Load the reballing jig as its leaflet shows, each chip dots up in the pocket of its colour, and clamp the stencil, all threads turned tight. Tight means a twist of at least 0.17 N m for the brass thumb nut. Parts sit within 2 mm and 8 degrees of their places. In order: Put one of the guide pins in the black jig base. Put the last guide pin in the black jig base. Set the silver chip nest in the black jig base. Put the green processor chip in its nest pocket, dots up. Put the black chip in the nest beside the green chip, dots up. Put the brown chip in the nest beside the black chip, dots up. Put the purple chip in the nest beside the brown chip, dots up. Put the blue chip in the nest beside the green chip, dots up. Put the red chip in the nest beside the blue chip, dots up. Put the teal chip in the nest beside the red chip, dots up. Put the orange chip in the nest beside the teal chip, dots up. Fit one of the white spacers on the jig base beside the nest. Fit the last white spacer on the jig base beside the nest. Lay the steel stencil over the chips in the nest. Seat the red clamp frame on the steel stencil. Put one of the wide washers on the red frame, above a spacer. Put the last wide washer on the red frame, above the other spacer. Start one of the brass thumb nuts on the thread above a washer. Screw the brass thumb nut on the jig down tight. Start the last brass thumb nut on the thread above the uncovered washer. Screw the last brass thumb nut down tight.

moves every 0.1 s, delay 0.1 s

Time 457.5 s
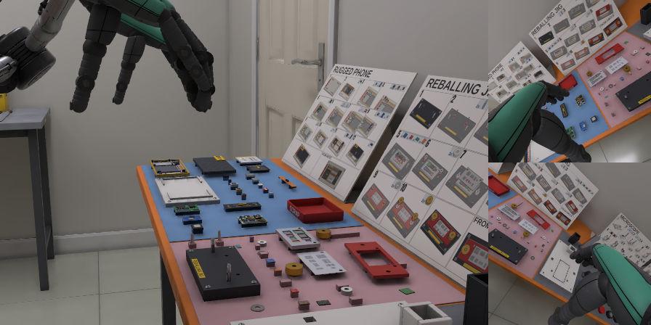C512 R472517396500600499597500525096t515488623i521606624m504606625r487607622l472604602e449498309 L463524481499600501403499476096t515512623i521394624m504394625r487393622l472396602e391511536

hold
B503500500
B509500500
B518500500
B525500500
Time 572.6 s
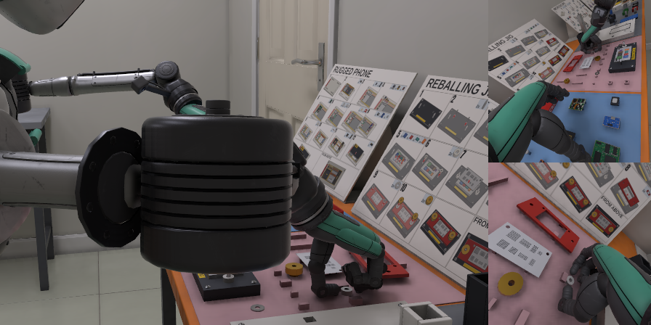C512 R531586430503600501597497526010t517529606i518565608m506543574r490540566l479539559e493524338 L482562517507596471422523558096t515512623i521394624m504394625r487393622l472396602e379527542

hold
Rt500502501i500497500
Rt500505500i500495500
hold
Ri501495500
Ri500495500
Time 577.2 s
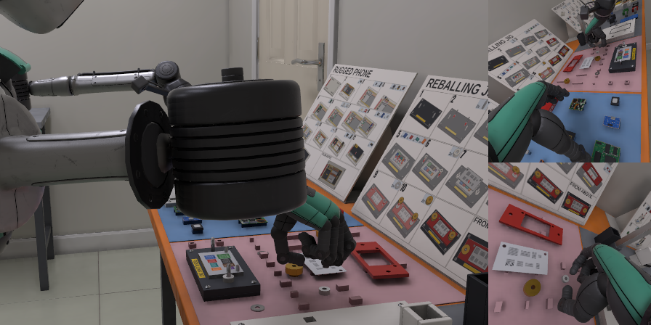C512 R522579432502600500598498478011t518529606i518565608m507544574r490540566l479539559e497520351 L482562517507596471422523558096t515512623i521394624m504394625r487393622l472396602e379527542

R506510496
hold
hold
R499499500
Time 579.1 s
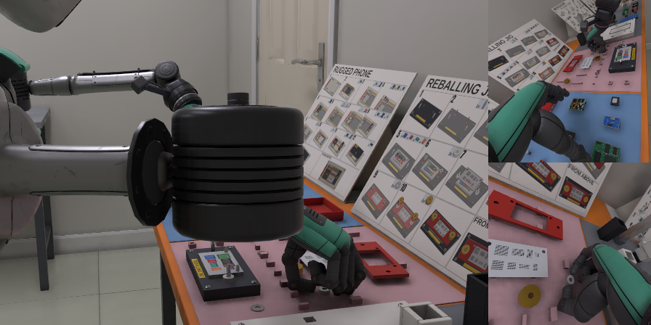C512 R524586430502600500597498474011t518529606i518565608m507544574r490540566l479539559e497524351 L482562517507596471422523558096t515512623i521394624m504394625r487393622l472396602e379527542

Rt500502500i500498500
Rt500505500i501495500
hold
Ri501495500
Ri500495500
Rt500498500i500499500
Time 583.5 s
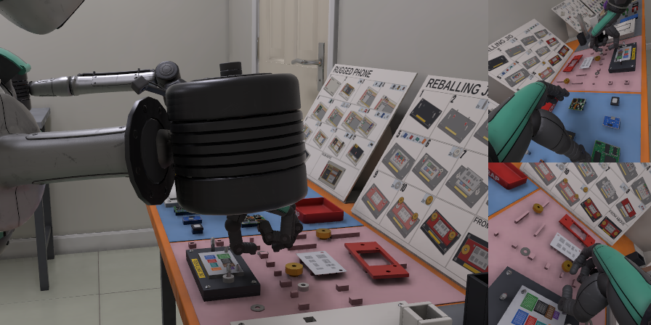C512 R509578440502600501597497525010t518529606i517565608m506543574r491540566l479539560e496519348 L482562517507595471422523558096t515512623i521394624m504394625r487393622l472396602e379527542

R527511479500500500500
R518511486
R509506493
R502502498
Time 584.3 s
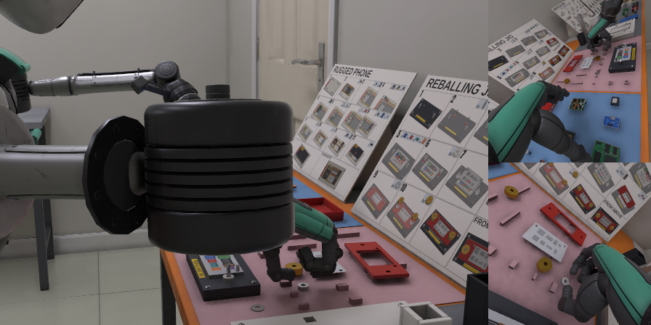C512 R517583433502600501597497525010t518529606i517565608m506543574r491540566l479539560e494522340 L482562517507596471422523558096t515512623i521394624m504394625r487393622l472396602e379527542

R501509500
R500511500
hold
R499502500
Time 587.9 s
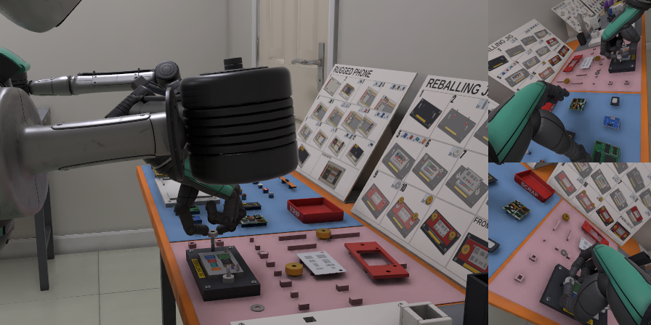C512 R485575457502600501597498524003t518534606i518559608m506543568r490541561l478540555e497519373 L482562517507596471422523558096t515512623i521394624m504394625r487393622l472396602e379527542

hold
R500500501496500502500
R500502502492500504500e498496511
R500504501494500503500
R500506500
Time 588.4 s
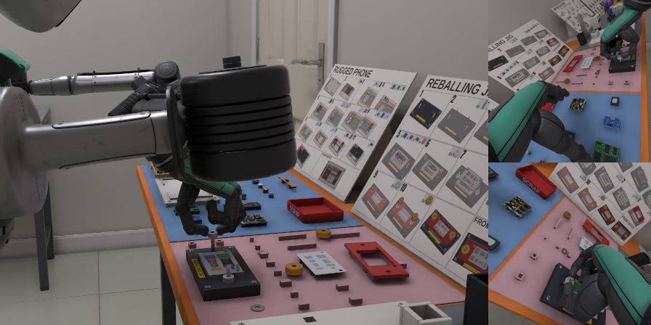C512 R485576458499600496597502524003t518534606i518559608m506543568r490541561l478540555e497518375 L482562517507596471422523558096t515512623i521394624m504394625r487393622l472396602e379527542

R500509500
R500511500500500500500
R500511500
R500510500
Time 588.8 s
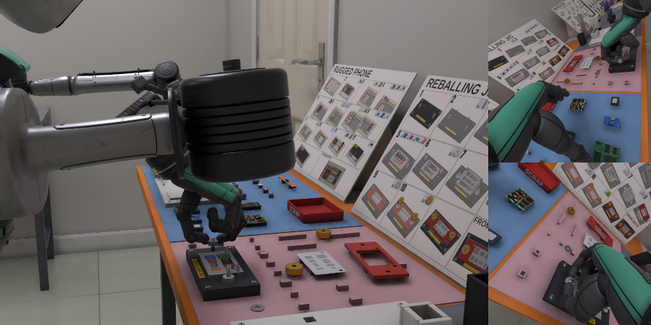C512 R485580458498600494597503524003t518534606i518559608m506543568r490541561l478540555e497520376 L482562517507596471422523558096t515512623i521394624m504394625r487393622l472396602e379527542

R500506500
R500502500
hold
hold
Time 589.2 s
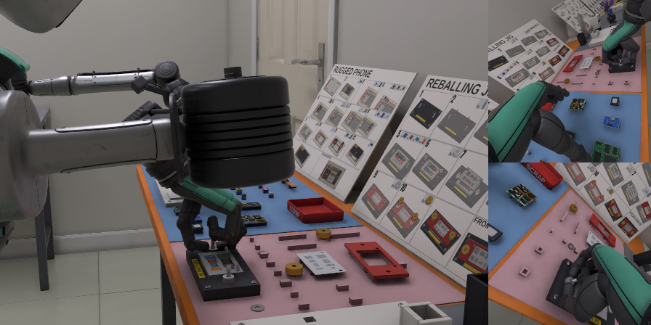C512 R485582458498600494597503524003t518533606i518559608m506543568r490541561l478540555e497521376 L482562517507596471422523558096t515512623i521394624m504394625r487393622l472396602e379527542

Rt500501500i500499499
Rt501500500i500500501
Rt500499500i500501500
Rt500498500i500502500
Rt500497500i500503500
Rt500496500i500504500
Ri499505501
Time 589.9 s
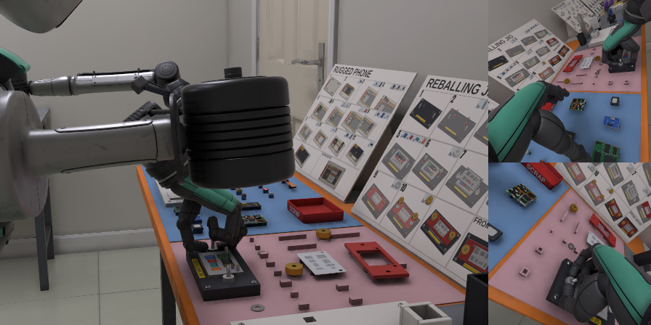C512 R485582458498600494597503524005t518532606i518560607m506543568r490541561l478540555e497521376 L482562517507596471422523558096t515512623i521394624m504394625r487393622l472396602e379527542

Rt500499500i499505501
R500494500
R500481500i499503501
R508471499501500500500m500500502r500500501l500500501e499485494
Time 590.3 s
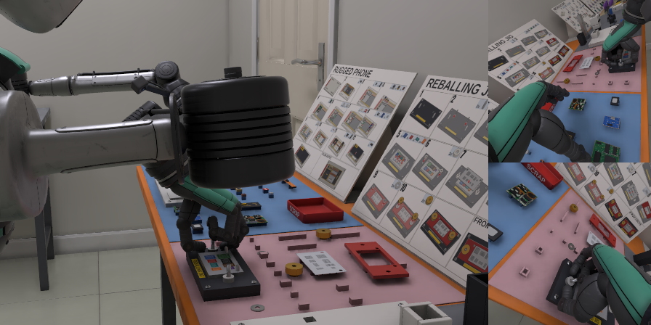C512 R485581458498600494597503524010t518529606i518565608m506543568r490541561l478540555e497521376 L482562517507596471422523558096t515512623i521394624m504394625r487393622l472396602e379527542

R522469498i500499500m500500504r500500502l500499502
R537475498502500500500i500499500m500500504l501499503
R548486497502500500500m500500503r500500502
R553495496502499500500m500500502r500500502e502502479
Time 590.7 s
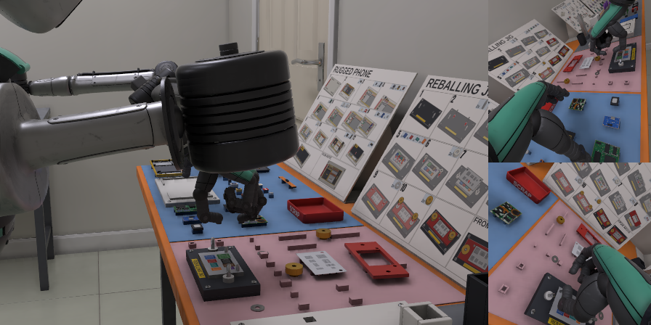C512 R494570457499600495597502524010t518529606i517565608m506543572r490541563l478539557e497516371 L482562517507595471422523558096t515512623i521394624m504394625r487393622l472396602e379527542

R554501497503499499500r500500502l500500502e501503483
R551509497r500500502e501507488
R543519497502500499500l500500501e501511492
R529526498502500499500m500500501
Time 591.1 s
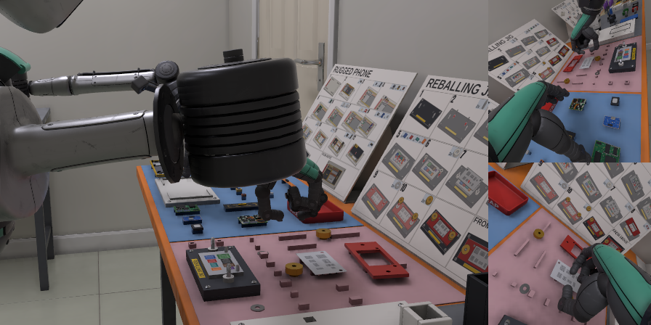C512 R519571456499600498597502525010t518529606i517565608m506543573r490541566l478539560e498519363 L482562517507596471422523558096t515512623i521394624m504394625r487393622l472396602e379527542

R514528499502500499500
R503522500
R499510500
hold
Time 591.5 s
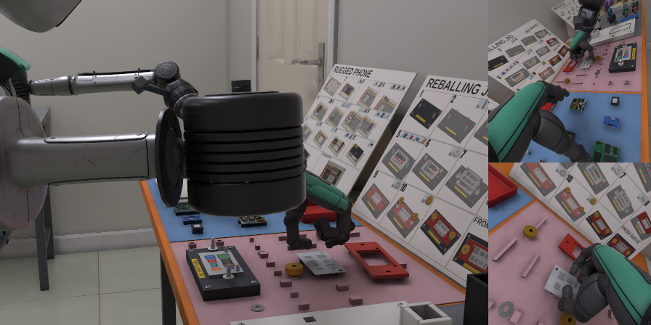C512 R525581456499600500597501525010t518529606i517565608m506543574r490541566l478539560e498523363 L482562517506596471422523558096t515512623i521394624m504394625r487393622l472396602e379527542

hold
hold
R500501500t499494501i499505500
Rt499489501i499511500
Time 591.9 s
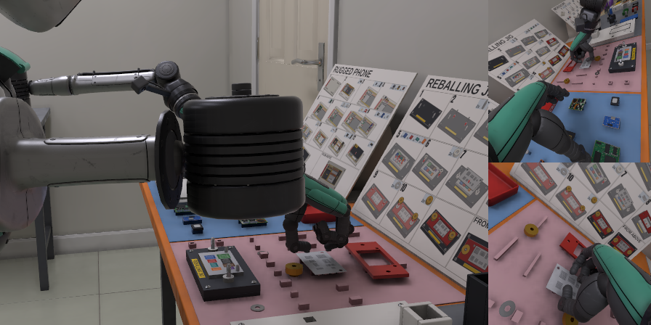C512 R525581456500600500597500525010t518529606i517565608m506543574r490541566l478539560e498523363 L482562517507596471422523558096t515512623i521394624m504394625r487393622l472396602e379527542

R500502500t497487501i498513500
Rt498491501i499509500
R500502500
hold
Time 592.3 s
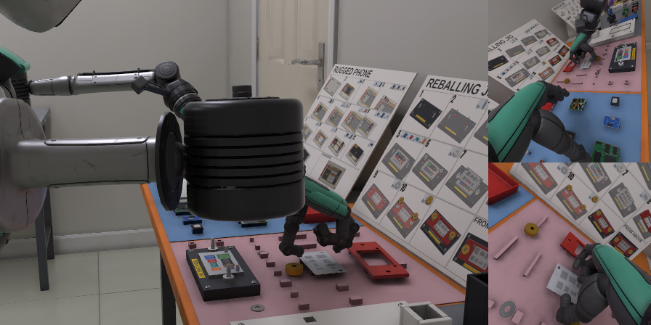C512 R525582456500600500597500525030t515516608i516579608m506543574r490541566l478539560e498524363 L482562517507596471422523558096t515512623i521394624m504394625r487393622l472396602e379527542

R499502500
R499502500
hold
R500502500
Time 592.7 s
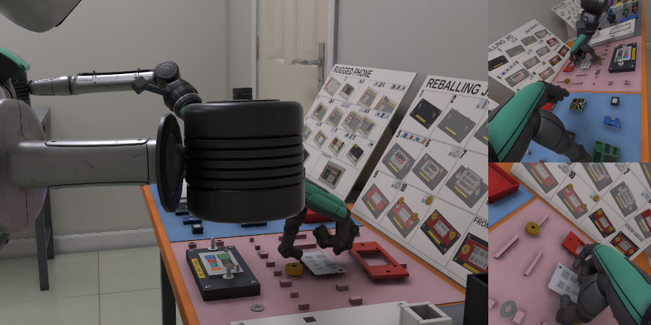C512 R525583456500600500597500525031t515516608i516579608m506543574r490541566l478539560e498524363 L482562517507596471422523558096t515512623i521394624m504394625r487393622l472396602e379527542

R500504500
R500506500
R500504500
hold
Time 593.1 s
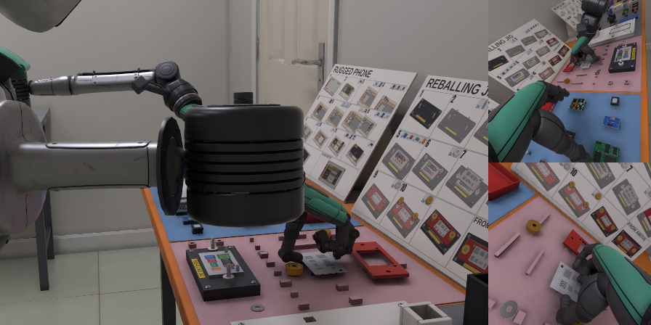C512 R525585456499600500597501525031t515516608i516579608m506543574r490541566l478539560e498525363 L482562517507596471422523558096t515512623i521394624m504394625r487393622l472396602e379527542

hold
Rt501502499i500497500
Rt501504499i501495500
hold
Rt500504499
Rt500503499i500498499m500500499
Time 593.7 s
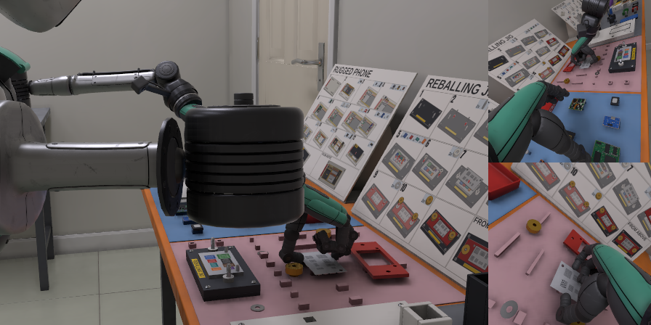C512 R525585456500600500597500525027t516518607i516575608m506543574r490541566l478539560e498525363 L482562517507596471422523558096t515512623i521394624m504394625r487393622l472396602e379527542

Rt500504499i500496498m500500497r500500498l501500498
Rr500500497l501500497
Rt501504499m500500497
Rm500500497r500500497l500500497
Rm500500497r500500497
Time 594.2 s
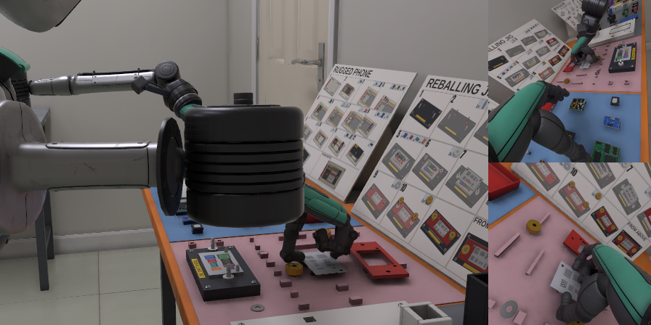C512 R525585456500600500597500525025t516519606i516574607m506543571r490541563l479539557e498525363 L482562517507596471422523558096t515512623i521394624m504394625r487393622l472396602e379527542

hold
R499499499m500501498r500501498l500501499
R496492499
R490484498
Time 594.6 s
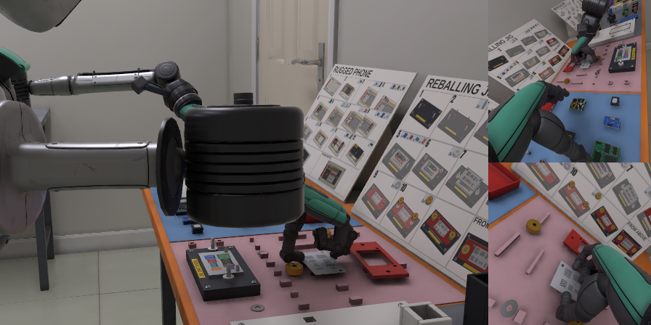C512 R524584456500600500597500525025t517520606i516575607m506544568r490541560l478540555e498525363 L482562517506596471422523558096t515512623i521394624m504394625r487393622l472396602e379527542

R475482494e500488494
R459485491e500489492
R451488489e499492495
R448490489e499493498
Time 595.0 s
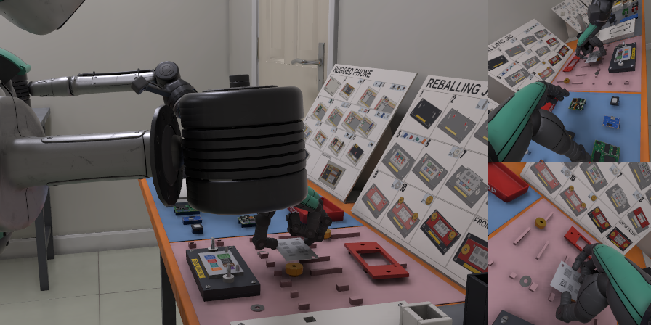C512 R509577452500600501597500525025t517520606i516575607m506544567r490541560l478540555e498521360 L482562517506596471422523558096t515512623i521394624m504394625r487393622l472396602e379527542

R448493489e500495500
R452497489e500498505
R466503493e500500507
R480508496
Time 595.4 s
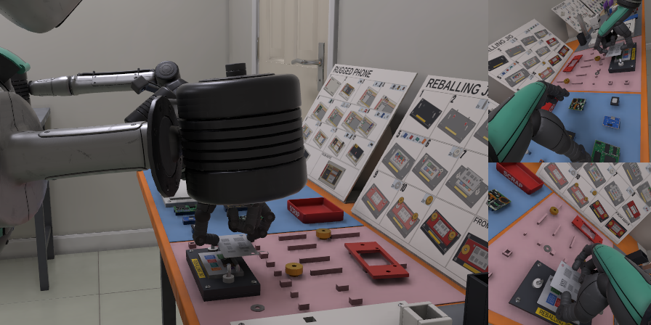C512 R491575448500600501597500525025t517520606i516575607m506544567r490541560l478540555e498520360 L482562517507595471422523558096t515512623i521394624m504394625r487393622l472396602e379527542

R491507498500500501500
hold
hold
hold
R500501500499499500500
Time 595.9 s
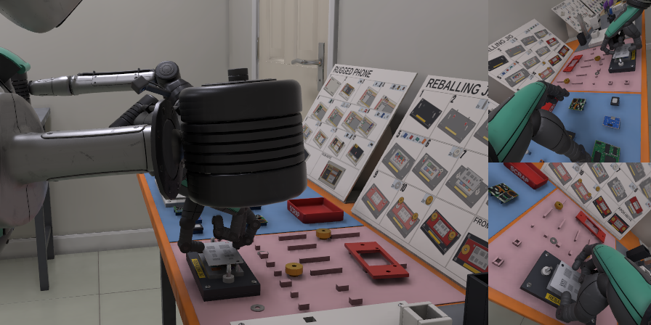C512 R488578448499600501597500525025t517520606i516575607m506544567r490541560l478540555e498520361 L482562517507596471422523558096t515512623i521394624m504394625r487393622l472396602e379527542

R500503500499498500500
R499506500
R499507500
R499507500
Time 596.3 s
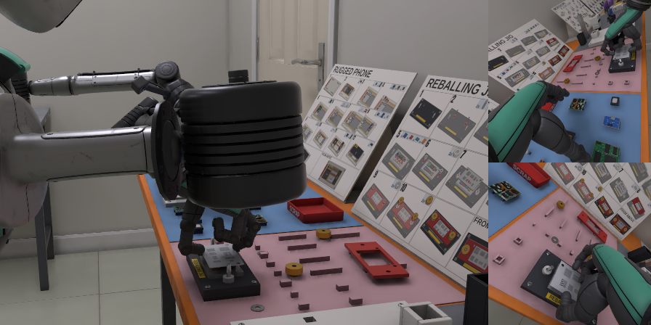C512 R488579448500600500596500527025t517520606i516575606m506544567r490541560l478540555e498521362 L482562517507596471422523558096t515512623i521394624m504394625r487393622l472396602e379527542

R499509499
hold
R500508499
hold
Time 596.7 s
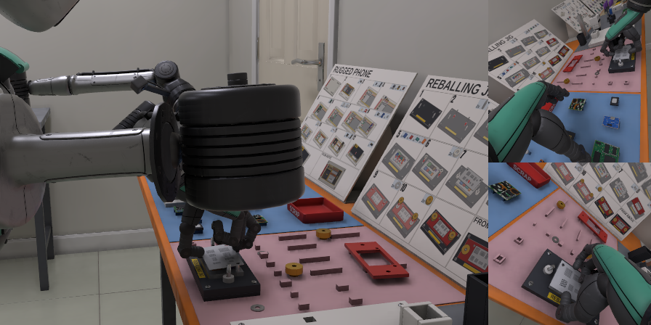C512 R488579448500600501596499527025t517519606i517575604m506544567r490541560l478540555e498522362 L482562517507596471422523558096t515512623i521394624m504394625r487393622l472396602e379527542

hold
Rt500503499i500498502
Rt500501500i500499501
Rt500499500i500500501
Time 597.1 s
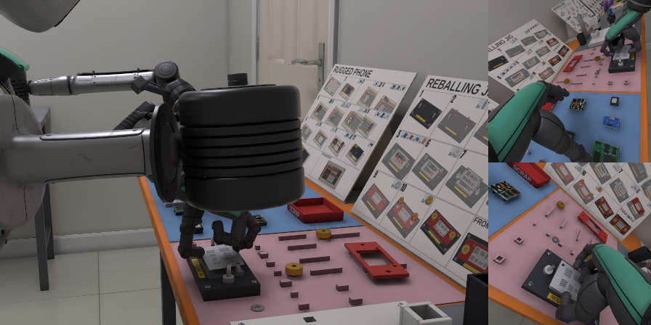C512 R488580448501600501596499527025t517519606i517575604m506544567r490541560l478540555e498522362 L482562517507596471422523558096t515512623i521394624m504394625r487393622l472396602e379527542

Ri500501500
Rt499498501i499502503
Rt500497502i499502504
Rt500495503i499503505
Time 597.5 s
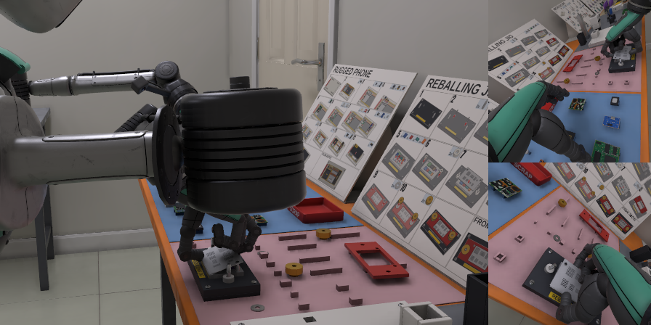C512 R488581448499600500596500527027t516519606i516576605m506544567r490541560l478540555e498522362 L482562517507596471422523558096t515512623i521394624m504394625r487393622l472396602e379527542

Rt500494504
Rt499493504
Ri500500499
Rt499492503i500499499
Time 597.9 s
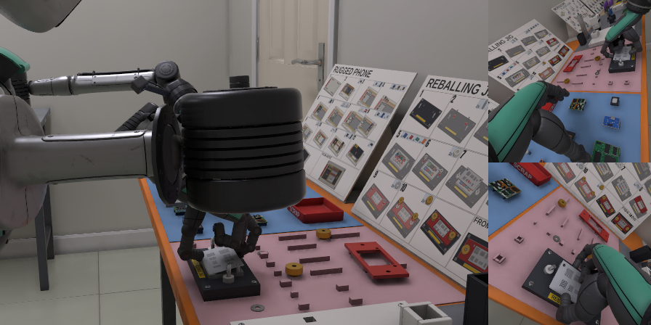C512 R488580448499600500596501527029t516517608i516579609m506544567r490541560l478540555e498522362 L482562517507596471422523558096t515512623i521394624m504394625r487393622l472396602e379527542

Rt500492504
R499503499t500492503
R502494500t500493504i500500501m500500501r500500501
R508482501500501499500t500499501i500501501m500500502r500500502l500500501
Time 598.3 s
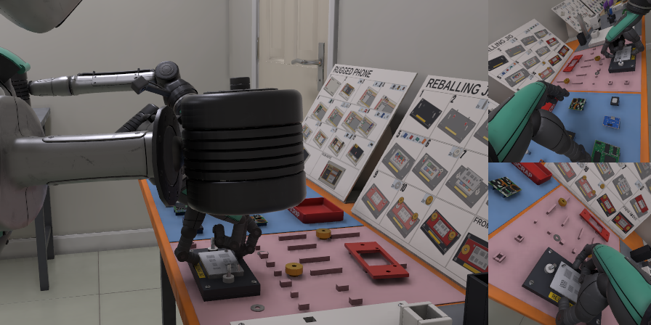C512 R488580448499600500596501527036t515510611i516578609m506544567r490541560l478540555e498522361 L482562517506596471422523558096t515512623i521394624m504394625r487393622l472396602e379527542

R524482503500502499500t500502500i500502502m500499504r500499503l500500502e499490495
R540488506500503500500t500503499m500499504r500499503e499492494
R550494507501503500500t500502499m500500504r500499503l500500502
R552497507501503500500i500501501m500500503r500500502
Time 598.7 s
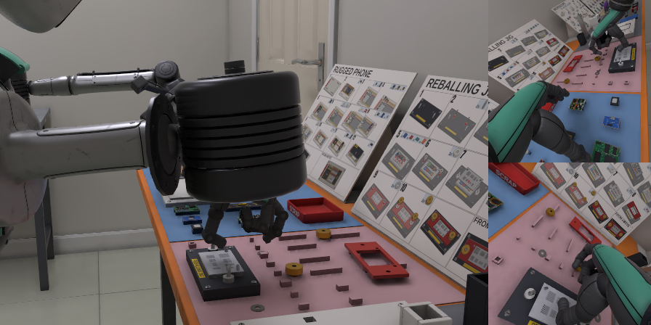C512 R503574450499600500597501523035t515512611i516580611m506543572r490540563l478540557e497519359 L482562517507596471422523558096t515512623i521394624m504394625r487393622l472396602e379527542

R552499506500503500500r500500502l500500502
R552500507500503499500r500500502e501502505
R552500507501503499500l501500501e501501508
R552501507501503499500e500502511
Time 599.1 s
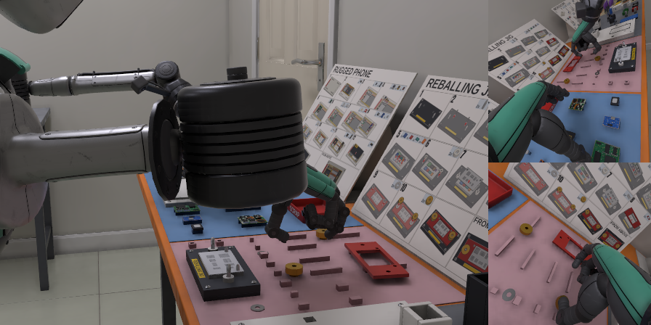C512 R526575453499600500598501519035t515512611i516581611m506543574r490540566l478540559e498520361 L482562517506596471422523558096t515512623i521394624m504394625r487393622l472396602e379527542

R550502507501503499500l501499501e500503514
R545505507501503499500e500505516
R531512505
R517515503501502499500
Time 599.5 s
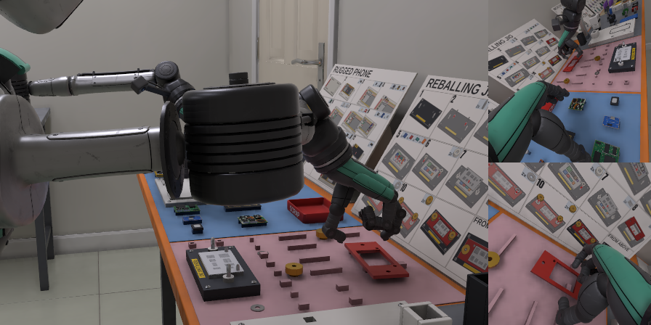C512 R543576455499600500599501515035t515512611i516581611m506543574r490540566l479539559e498522366 L482562517507596471422523558096t515512623i521394624m504394625r487393622l472396602e379527542

R505511501
R501504500
hold
hold
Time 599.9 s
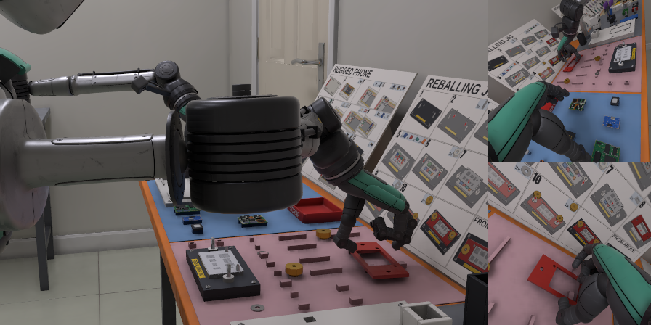C512 R546580456499600501599500514035t515512611i516581611m506543574r490540566l479539560e498524368 L482562517507596471422523558096t515512623i521394624m504394625r487393622l472396602e379527542

R500505500
R500509499
R499511499
R500509500
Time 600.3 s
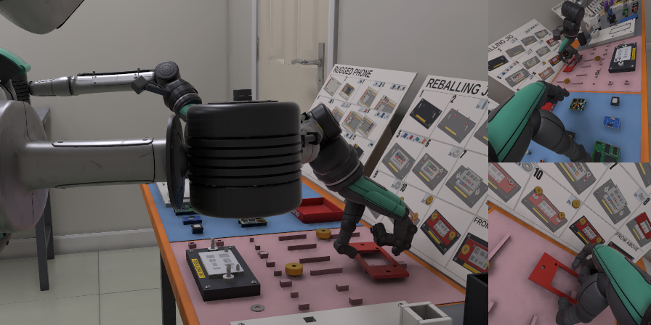C512 R546583455500600501599500514035t515512611i516581611m506543574r490540566l479539560e498525368 L482562517507596471422523558096t515512623i521394624m504394625r487393622l472396602e379527542

R500505500
hold
hold
Rt500503496i500497496
Rt501505496i501495496
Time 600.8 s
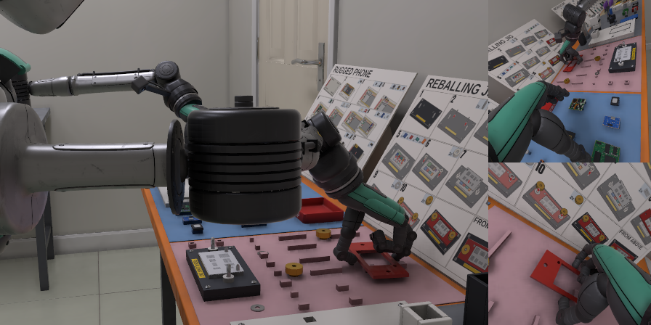C512 R546585456500600501599500514035t515512611i516581611m506543574r490540566l479539560e498526368 L482562517507596471422523558096t515512623i521394624m504394625r487393622l472396602e379527542

hold
Rt500501500i500499500
Rt499504500i500495500m500500498r500500498l500500498
Rt499507500i500492499m500500497r500500497
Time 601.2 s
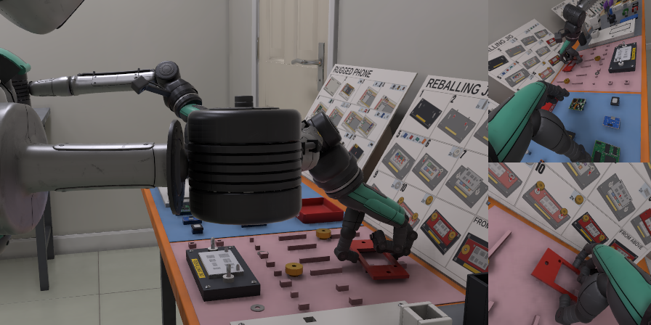C512 R546585455500600501599500514031t516515608i516579608m506543574r490540566l479539559e498526368 L482562517507596471422523558096t515512623i521394624m504394625r487393622l472396602e379527542

Rt500508499i501491498m500500497l501500497
Rm500500497r500500497
Rm500500497r500500497l501501497
Rm500500497r500500497
Rm500500497r500500497l500500498
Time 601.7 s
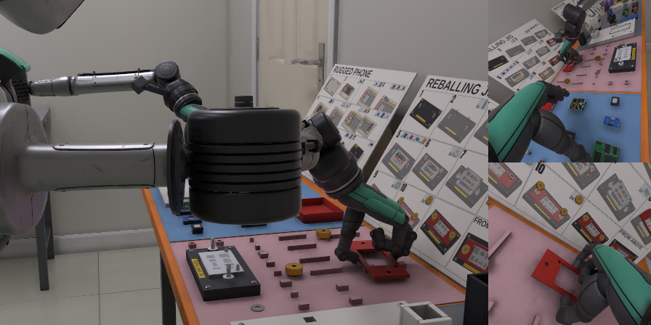C512 R546585455500600501599500514030t515516608i516578609m506543570r490540562l479539556e498526368 L482562517507596471422523558096t515512623i521394624m504394625r487393622l472396602e379527542

R499498500m500500497r500500497l500500498
R496491500500499500500
R491484498m500500497r500501498l500501498
R477483495500499500500
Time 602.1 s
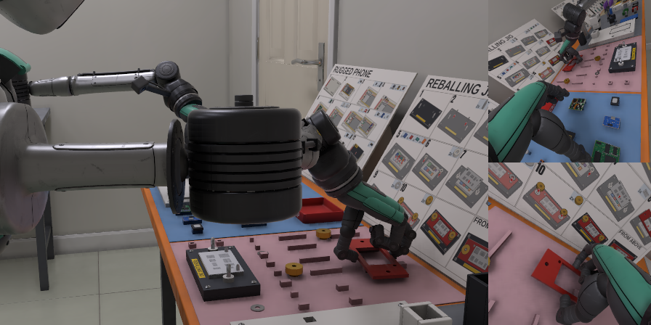C512 R545583456500600501599500514030t515516608i516578608m506543566r491540559l479540553e498526368 L482562517506596471422523558096t515512623i521394624m504394625r487393622l472396602e379527542

R462487493500498500500e500489485
R452490492500497500500m500501499r499501499l500501499e499489484
R448491491499497500500e499492485
R447492490499497501500e499494488
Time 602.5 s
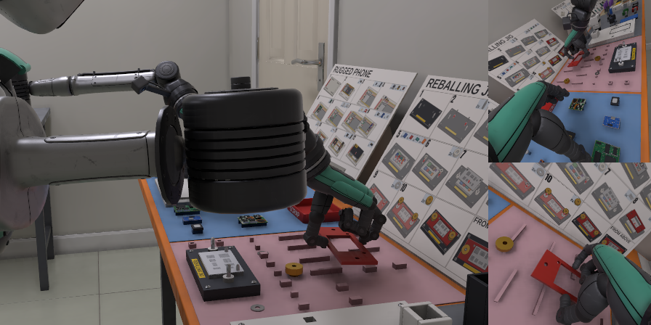C512 R531577453500600501599500517029t516516608i516577609m506544564r490541558l479541552e498522362 L482562517507595471422523558096t515512623i521394624m504394625r487393622l472396602e379527542

R447494490499497501500m500501499r500501499e499494492
R447494491500497501500e499495495
R447494490500497501500e499496499
R450495491e500497502
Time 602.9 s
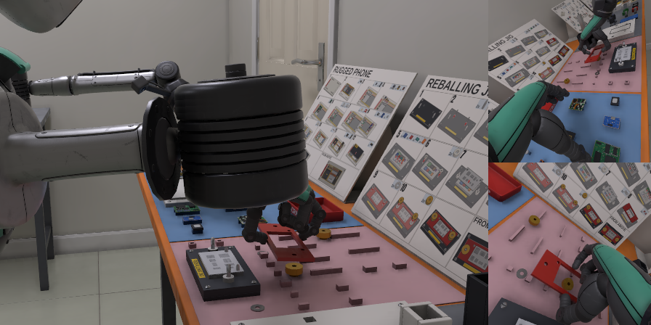C512 R508574449500600501598500521030t516517608i516577609m506545563r490542557l478542551e497519357 L482562517507595471422523558096t515512623i521394624m504394625r487393622l472396602e379527542

R455498492499498501500e500497505
R468504494499498501500
R482508497
R492507499
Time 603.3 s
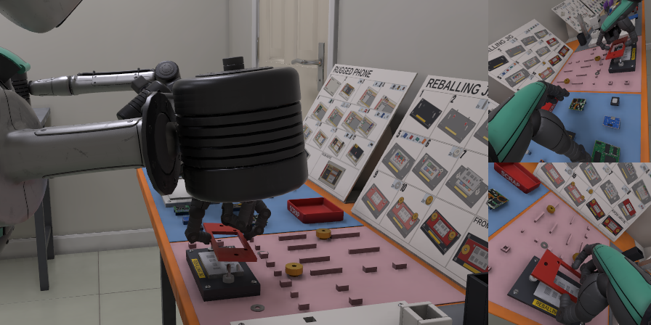C512 R490573446500600501597500524030t516517608i516577609m506545562r490542556l478542551e497518358 L482562517507595471422523558096t515512623i521394624m504394625r487393622l472396602e379527542

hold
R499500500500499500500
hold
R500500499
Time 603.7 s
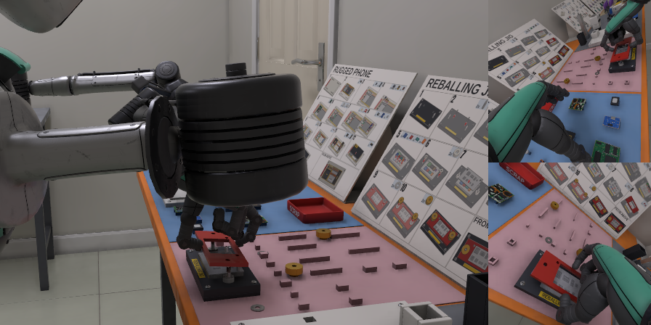C512 R488575445499600501597500525030t516517608i516577609m506545562r490542556l478542551e497519359 L482562517507596471422523558096t515512623i521394624m504394625r487393622l472396602e379527542

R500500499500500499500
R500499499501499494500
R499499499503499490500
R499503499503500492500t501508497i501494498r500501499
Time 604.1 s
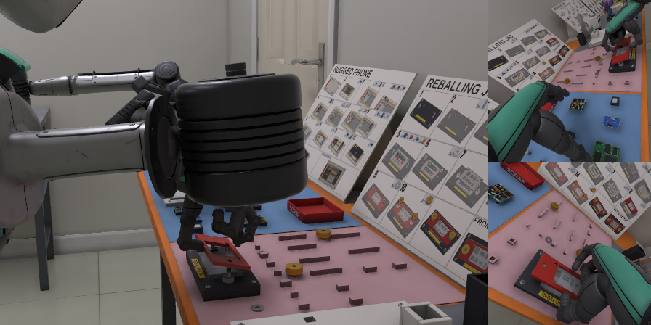C512 R488575445503600502597497526023t516520607i517572607m506545562r490542556l478542551e497519359 L482562517507596471422523558096t515512623i521394624m504394625r487393622l472396602e379527542

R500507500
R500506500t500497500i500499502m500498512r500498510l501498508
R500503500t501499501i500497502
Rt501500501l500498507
